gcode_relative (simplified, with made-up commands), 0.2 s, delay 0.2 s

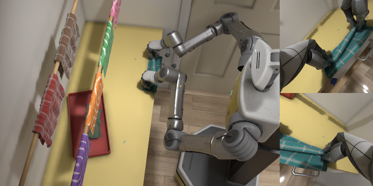R 571 -346 790, -2 0 -100, 99 -10 -2, 0, tips 17 41 135, 25 55 136, 7 55 136, -12 52 131. L 545 -162 791, -1 0 -100, -98 21 1, 0, tips 17 -41 135, 27 -53 135, 6 -56 136, -11 -48 129. Base. Camera 349 765 2441, 13 -46 -88, -96 -27 0

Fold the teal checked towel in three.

T1 G91 G1 X3.9 Y-0.4 Z-0.2 A0.0 B0.0 C0.0 S23.7
T1 M100 (thumb) -3.0 -25.6 4.8
T1 M100 (index) 1.2 19.7 1.7
T1 M100 (middle) 0.1 12.9 1.4
T1 M100 (ring) 0.0 8.8 -0.5
T2 G91 G1 X4.1 Y-0.9 Z-0.2 A0.0 B0.0 C0.0 S23.9
T2 M100 (thumb) -3.2 25.7 4.9
T2 M100 (index) 1.4 -19.9 2.1
T2 M100 (middle) 0.1 -13.6 1.1
T2 M100 (ring) 0.0 -15.7 0.9
